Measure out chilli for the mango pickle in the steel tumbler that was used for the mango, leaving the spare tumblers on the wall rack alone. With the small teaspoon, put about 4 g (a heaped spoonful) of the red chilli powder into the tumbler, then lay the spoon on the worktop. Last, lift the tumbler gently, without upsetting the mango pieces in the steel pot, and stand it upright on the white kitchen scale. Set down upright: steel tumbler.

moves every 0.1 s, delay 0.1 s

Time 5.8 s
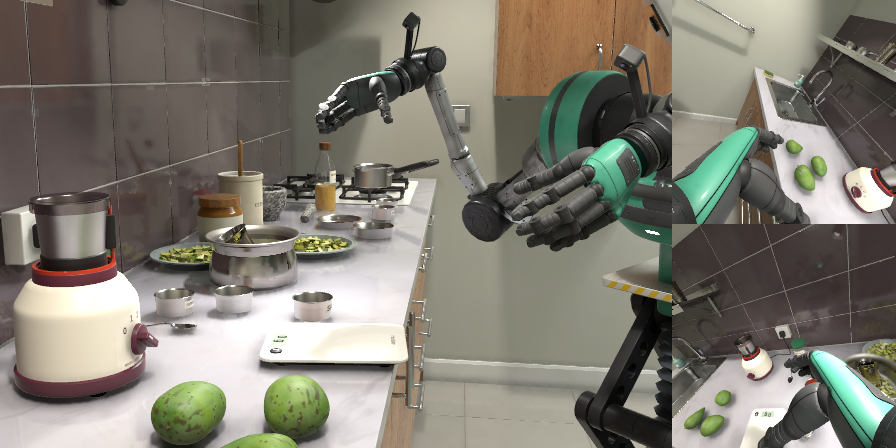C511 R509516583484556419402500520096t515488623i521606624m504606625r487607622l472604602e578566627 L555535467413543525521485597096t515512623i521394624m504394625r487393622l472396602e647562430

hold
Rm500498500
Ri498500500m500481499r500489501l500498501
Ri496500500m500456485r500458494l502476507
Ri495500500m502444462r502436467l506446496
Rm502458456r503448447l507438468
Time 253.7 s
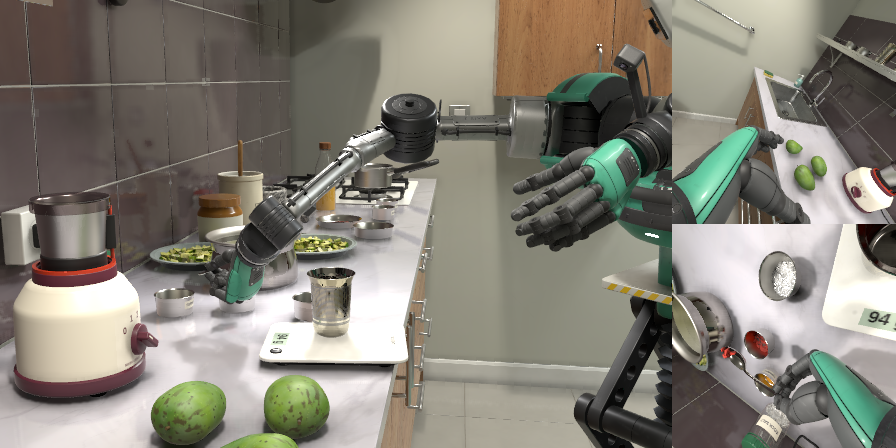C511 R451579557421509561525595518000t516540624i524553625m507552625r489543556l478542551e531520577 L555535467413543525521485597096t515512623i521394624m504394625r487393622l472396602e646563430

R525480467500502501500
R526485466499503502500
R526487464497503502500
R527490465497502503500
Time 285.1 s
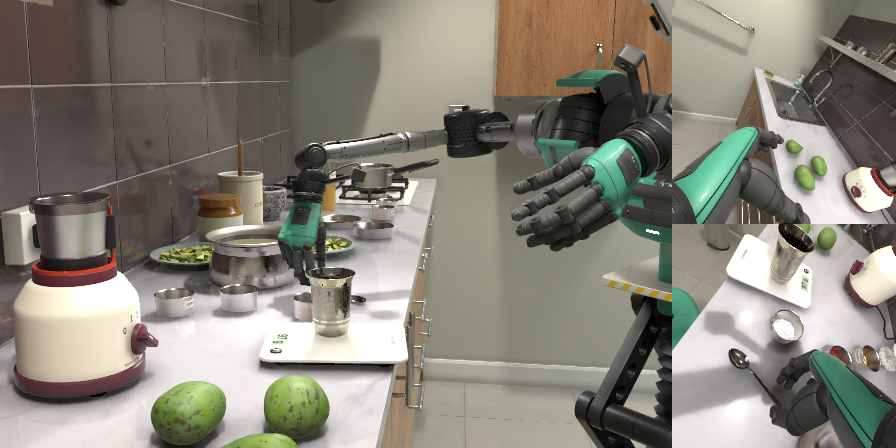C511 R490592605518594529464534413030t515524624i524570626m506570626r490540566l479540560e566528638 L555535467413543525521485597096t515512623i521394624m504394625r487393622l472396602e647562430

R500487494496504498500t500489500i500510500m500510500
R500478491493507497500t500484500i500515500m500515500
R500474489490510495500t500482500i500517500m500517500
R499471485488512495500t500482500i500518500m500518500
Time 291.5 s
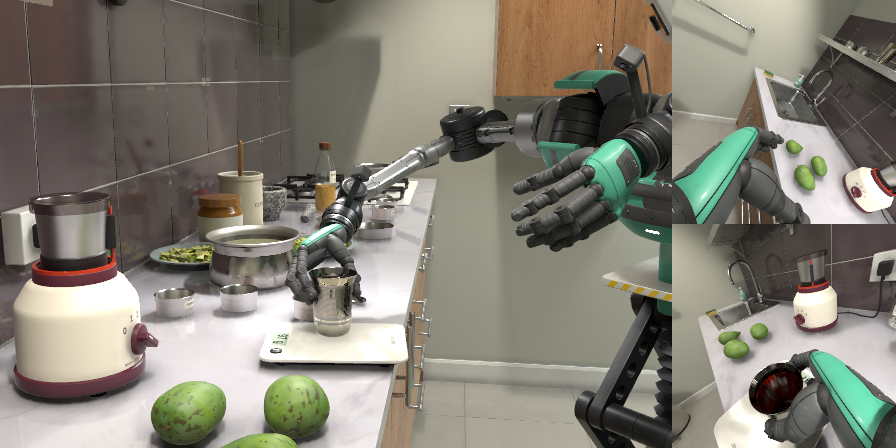C511 R499582539532564430409500458062t515507625i523583625m506585625r490540566l479540560e566528637 L555535467413543525521485597096t515512623i521394624m504394625r487393622l472396602e647562430

Rt500508500i500497500m500496500r500500499l500500499
Rt501517499i500494500m500492500r500500497l500500497
Rt501521498i499490499m500491499
Rr500500497l501500497
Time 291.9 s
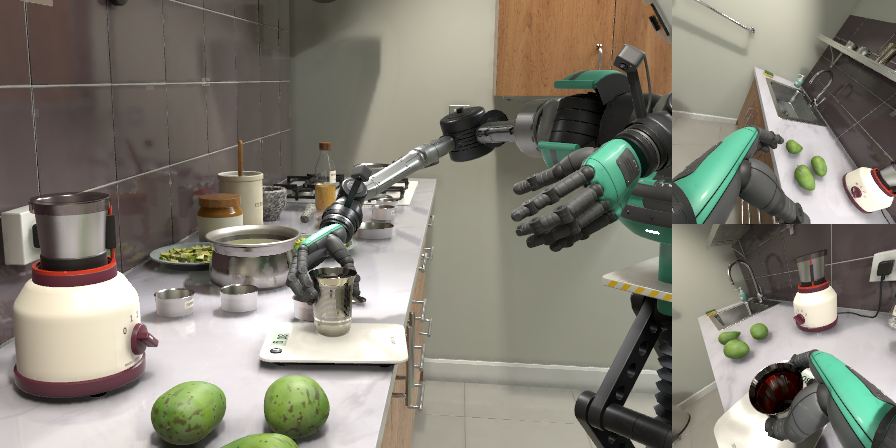C511 R499582539532564430409500458058t515510625i524583626m506583625r490540564l478540558e566528637 L555535467413543525521485597096t515512623i521394624m504394625r487393622l472396602e647562430

Rt501521498i499487499m500489498r500500497l501501498
Rl501501498
Rt501521497r500500497l500501498
Rl500500498
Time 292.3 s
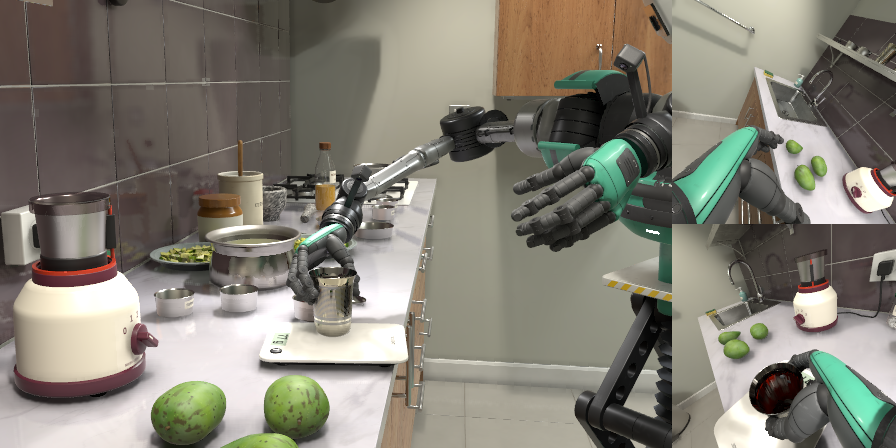C511 R499582539532564430409500458057t515510625i524581626m506582625r490540561l479540555e566528637 L555535467413543525521485597096t515512623i521394624m504394625r487393622l472396602e647562430

Rr500501497l500500498
hold
R500498500r500501498l500501498
R500495500
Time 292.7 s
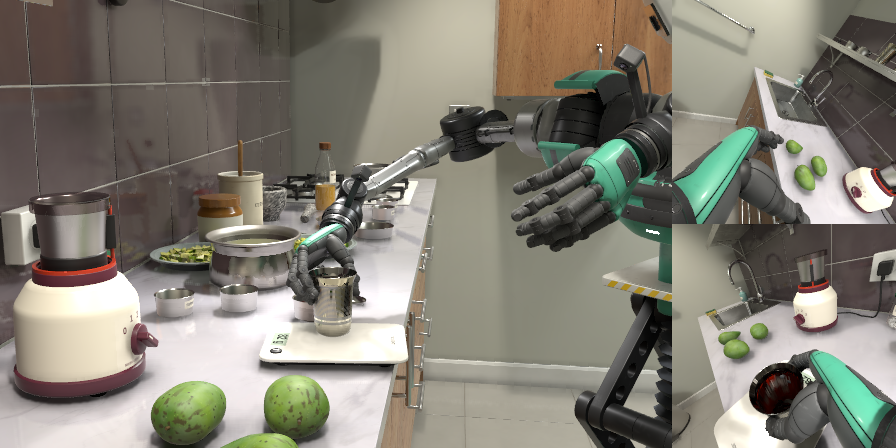C511 R499582539532564430409500458057t515510624i524581626m507582625r490541558l479541553e566528637 L555535467413543525521485597096t515512623i521394624m504394625r487393622l472396602e647562430

R501491499t502521497r500501498
R501487498
R502482497
R503478495t503521498r499501499
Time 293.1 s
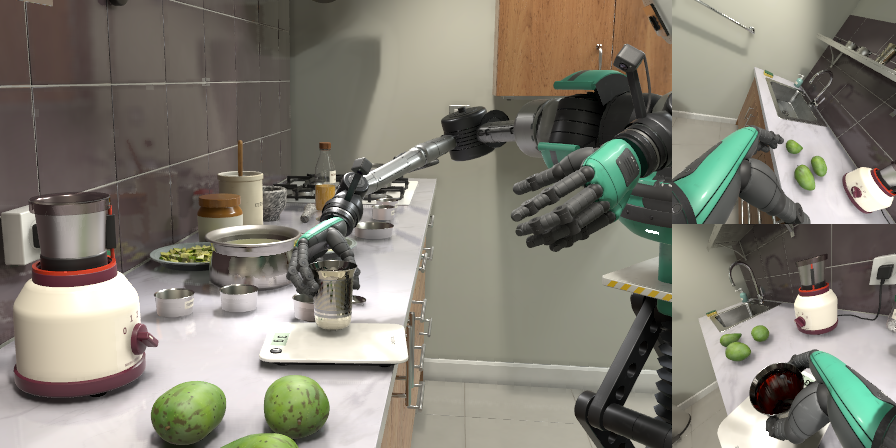C511 R499577538532564430409500458057t514510624i524581626m507582625r490542556l478542551e567528638 L555535467413543525521485597096t515512623i521394624m504394625r487393622l472396602e647562430

R504477494
R505480493
R506487490
R508495488
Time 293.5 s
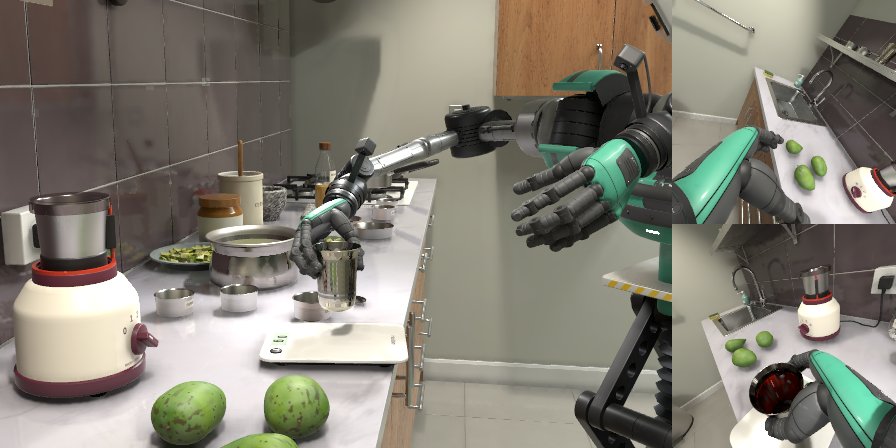C511 R501570536532564430409500458057t515510624i524581626m506582625r489542556l478542551e568527638 L555535467413543525521485597096t515512623i521394624m504394625r487393622l472396602e647562430

R508505489
R506514491
R505520493
R504521495
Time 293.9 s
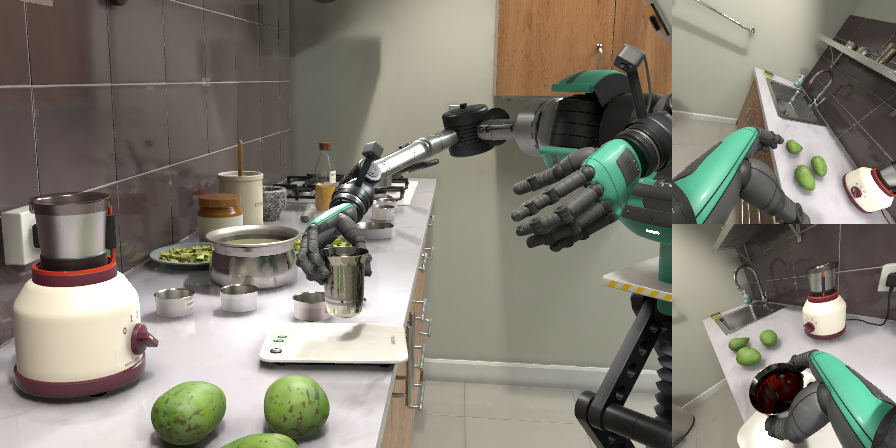C511 R504573532532564430409500458057t515510624i524581626m506582625r489542556l478542551e566526638 L555535467413543525521485597096t515512623i521394624m504394625r487393622l472396602e647562430

R503518497
R502514498
R501507499
hold
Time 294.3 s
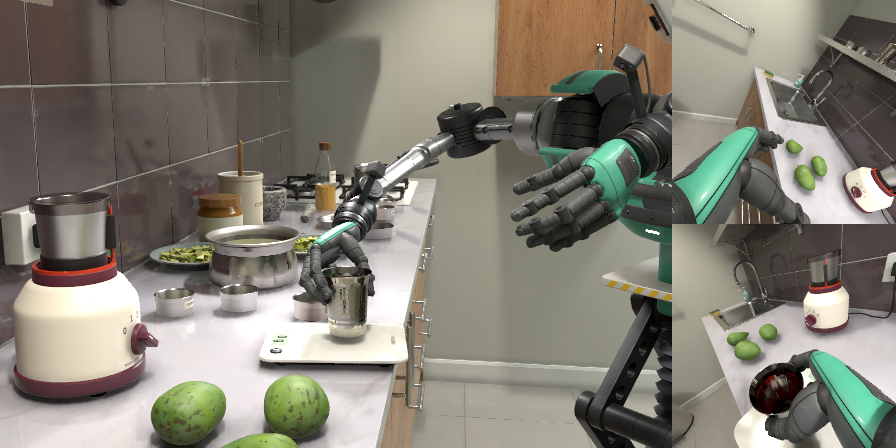C511 R505580531532564430409500458057t515510624i524581626m506582625r489542556l478542551e564526636 L555535467413543525521485597096t515512623i521394624m504394625r487393622l472396602e647562430

hold
hold
R501502500
R501504500
R501506500
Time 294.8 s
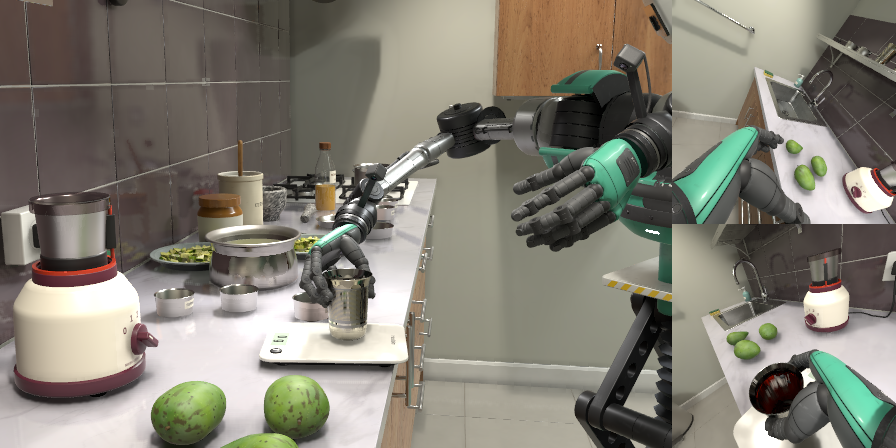C511 R505580531532564430409500458057t515510624i524581626m506582625r489542556l478542551e564526636 L555535467413543525521485597096t515512623i521394624m504394625r487393622l472396602e647562430

R500506500
R500506500
R500499500
Rt499522497r500501500
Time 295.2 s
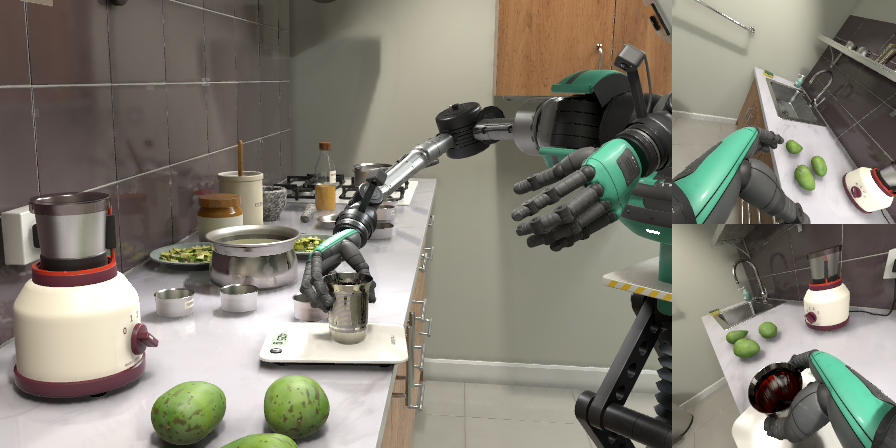C511 R505582531532564430409499458057t517510624i524581626m507582625r489542556l478542551e563526636 L556535467413543525521485597096t515512623i521394624m504394625r487393622l472396602e647562430

hold
hold
hold
hold
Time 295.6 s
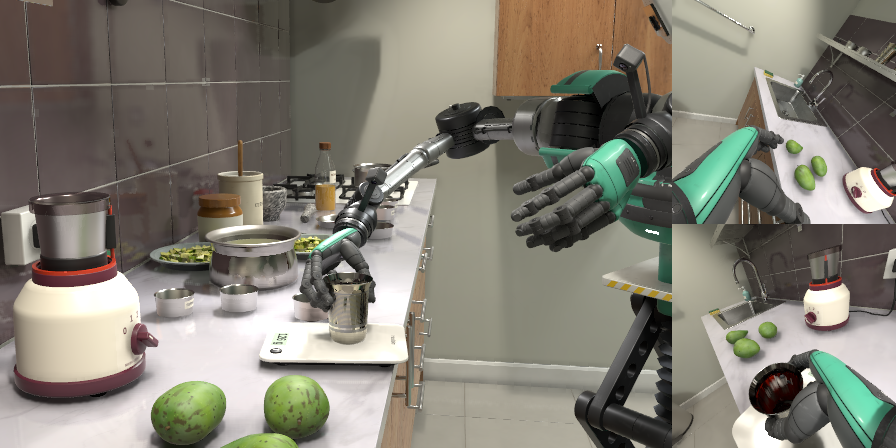C511 R505582530532564430409500458057t515510624i524581626m507582625r490543556l478542551e564526636 L555535467413543525521485597096t515512623i521394624m504394625r487393622l472396602e647562430

hold
hold
Rt501518498i499490499m500492498
Rt501508500i500496500m500496500
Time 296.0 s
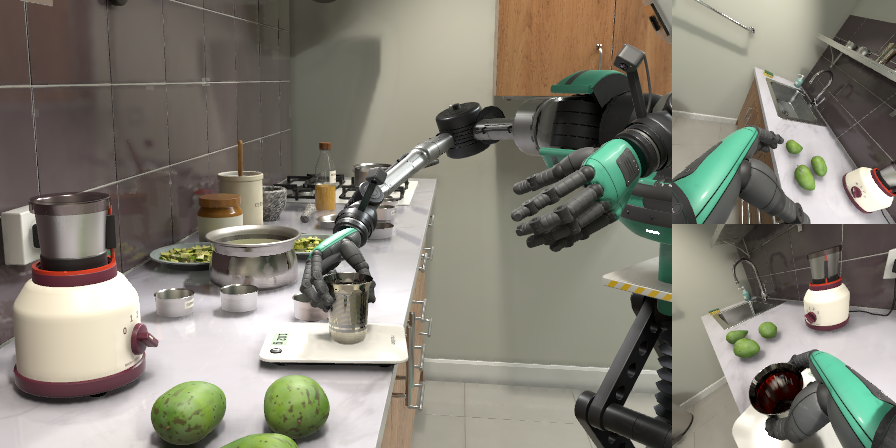C511 R505582530532564430409500458057t515510624i524581626m507582625r490543556l478542551e564526636 L555535467413543525521485597096t515512623i521394624m504394625r487393622l472396602e647562430

Rt500499500i500501500m500501500
Rt500499500i500501500m500501500
Rt500499500i500502500m500502500
Rt500498500i500502500m500502500
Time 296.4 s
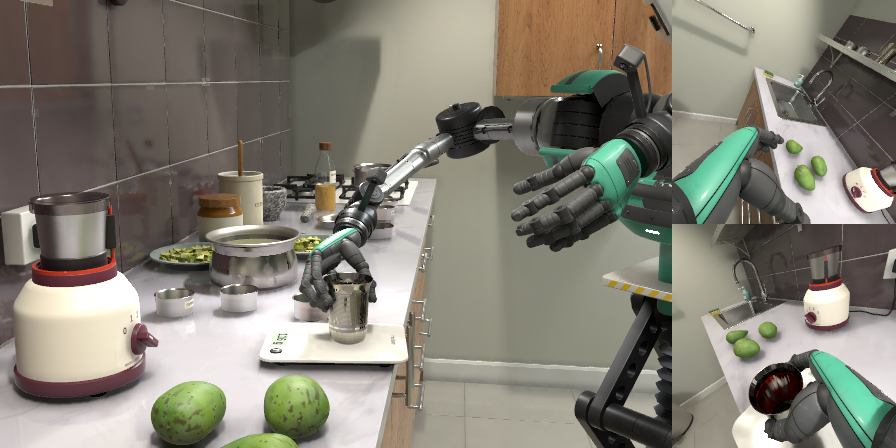C511 R505582531532564430409500458060t515508624i524583626m507584625r490543556l478542551e564526636 L555535467413543525521485597096t515512623i521394624m504394625r487393622l472396602e647562430

Rt500496500i500505500m500505500
Rt500491500i500510500m500509500r500500503l500498504
Rt500487500i500514500m500514500r500498506l500499503
Rt500488500i500513500m500513500r501496505l501497504
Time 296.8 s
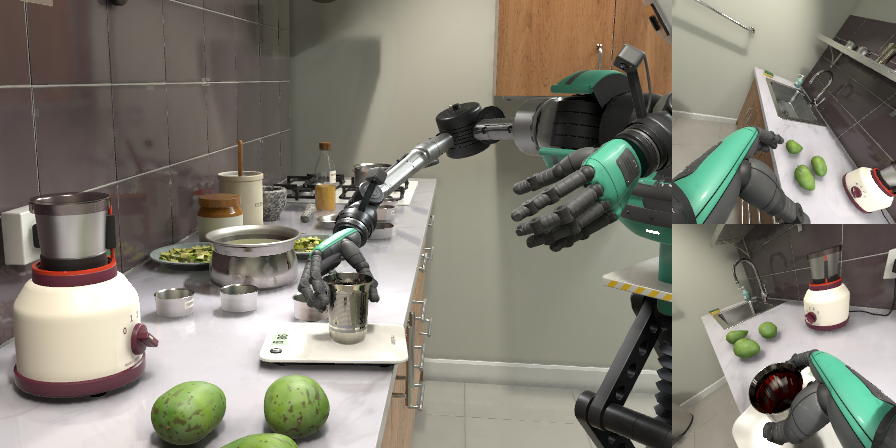C511 R505582531532564430409500458074t515501625i524591626m507591625r490543558l478540553e564526636 L555535467413543525521485597096t515512623i521394624m504394625r487393622l472396602e647562430

Rr500498505l501499504
Rt500498500r500501503l501499504
Rr500501503
Rr500500502
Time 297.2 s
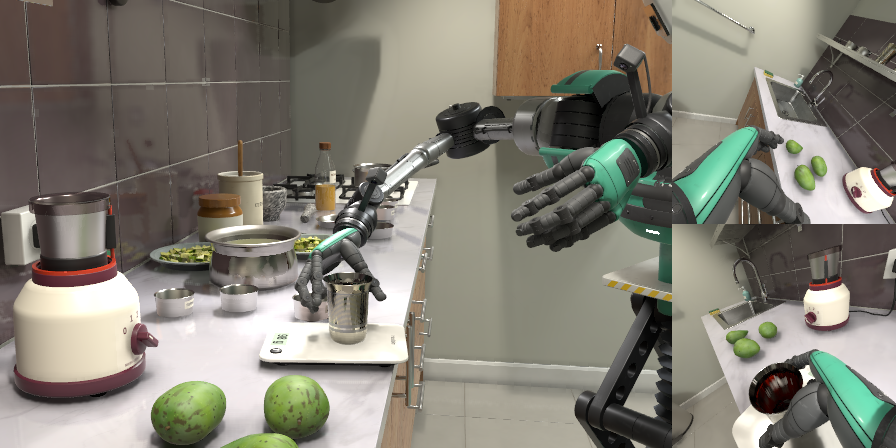C511 R505582531532564430409500458094t515492624i524602626m507601625r490541564l479539558e564526636 L555535467413543525521485597096t515512623i521394624m504394625r487393622l472396602e647562430

Rl500500501
R500500500r500499501
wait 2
R498496505
R496491509
R494487514
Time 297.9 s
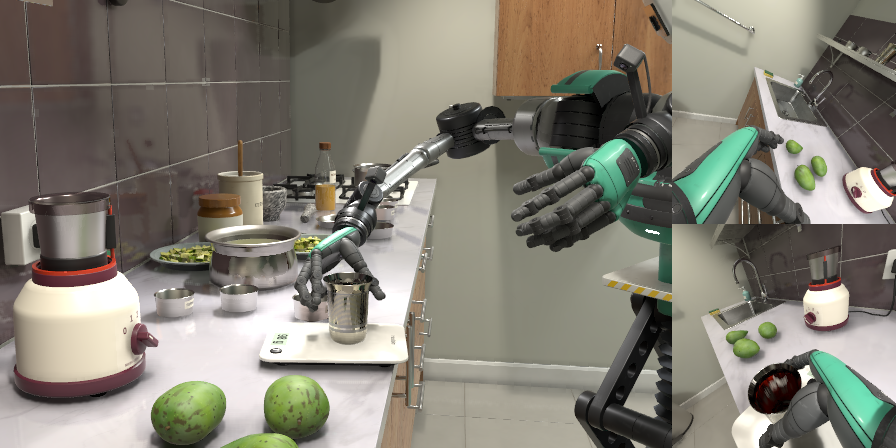C511 R504581532532564430409500458094t515492624i524601626m507601625r490540566l478539559e564526636 L555535467413543525521485597096t515512623i521394624m504394625r487393622l472396602e647562430

R493485516
R492482518
R492480518
R491476520
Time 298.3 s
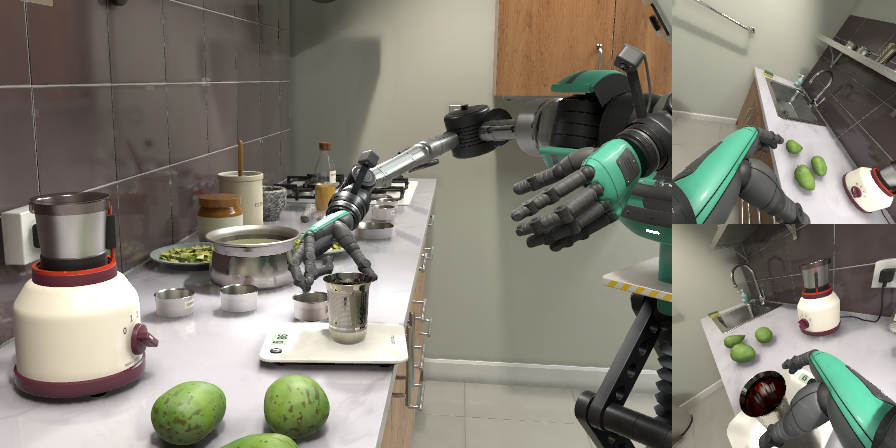C511 R501574538532564430409499458094t515492624i524601626m507601625r490540566l478539559e568527638 L555535467413543525521485597096t515512623i521394624m504394625r487393622l472396602e647562430

R490471522
R490468523
R490468523
R491472520
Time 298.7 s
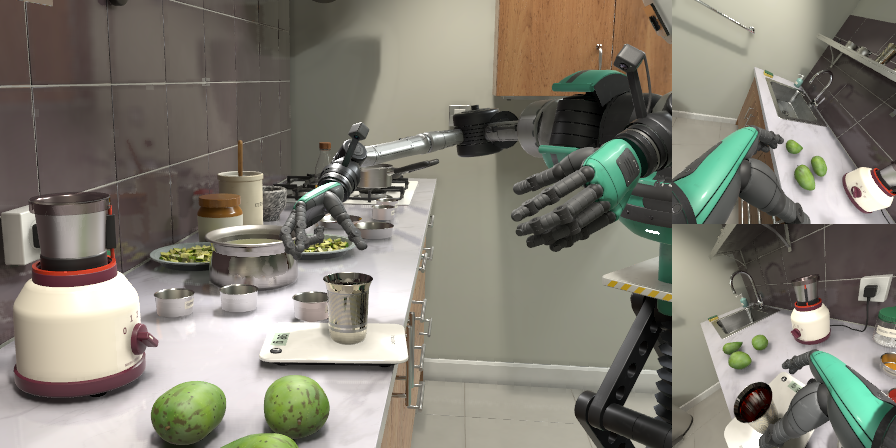C511 R497562548531564430409499458094t515492624i524601626m507601625r490540566l478539559e572527641 L555535467413543525521485597096t515512623i521394624m504394625r487393622l472396602e647562430

R493477516500500499500
R496487509
hold
R500499500
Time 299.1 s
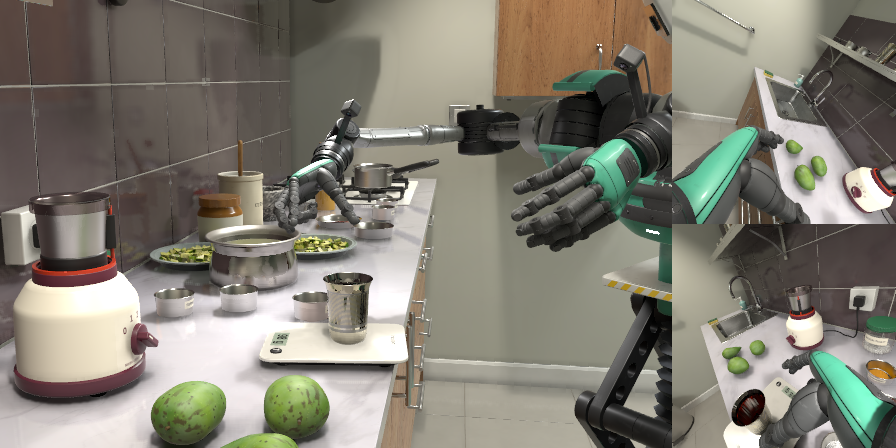C511 R495556553532564430409500458094t515492624i524601626m507601625r490540566l478539559e573527641 L555535467413543525521485597096t515512623i521394624m504394625r487393622l472396602e647562430

hold
hold
hold
hold
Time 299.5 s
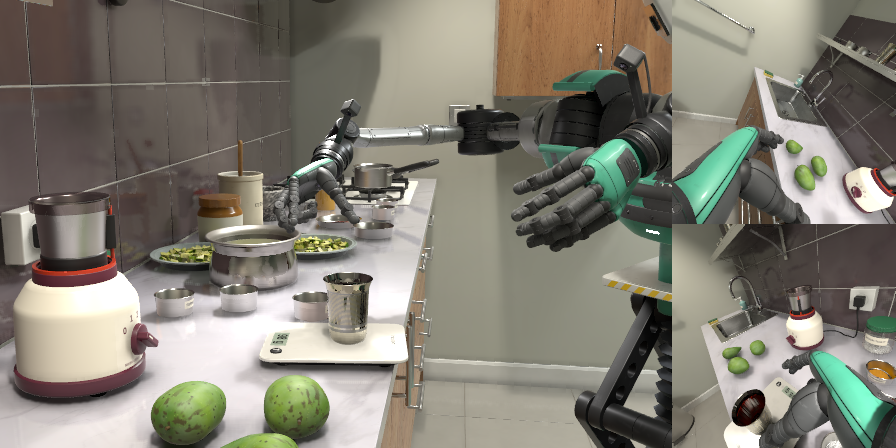C511 R495555552532564430409500458094t515492624i524601626m507601625r490540566l478539559e573527641 L555535467413543525521485597096t515512623i521394624m504394625r487393622l472396602e647562430

hold
hold
hold
hold
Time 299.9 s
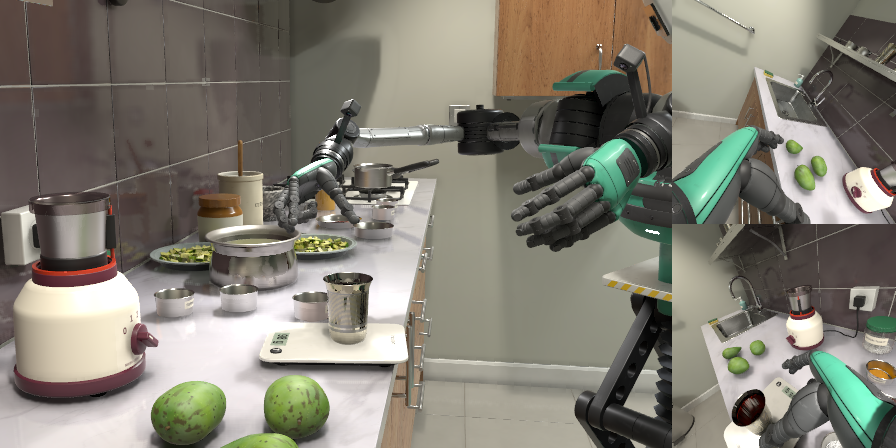C511 R495555552532564430409500458094t515492624i524601626m507601625r490540566l478539559e573527641 L555535467413543525521485597096t515512623i521394624m504394625r487393622l472396602e647562430

done
